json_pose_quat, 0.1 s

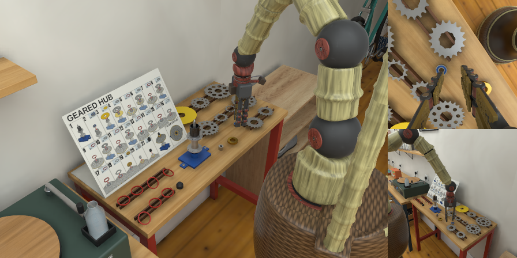R 389 -365 53, 0 0 -100, -62 78 0, 36. Base. Camera 55 821 919, 33 -73 -60, -91 -41 -1
{"arm": {"position": [0.389, -0.365, 0.053], "rotation": [0.000, -0.329, 0.944, 0.001], "gripper": 0.036}, "base": [0.000, 0.000, 0.000]}

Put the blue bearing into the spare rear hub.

{"arm": {"position": [0.395, -0.378, 0.050], "rotation": [0.000, -0.262, 0.965, 0.002]}}
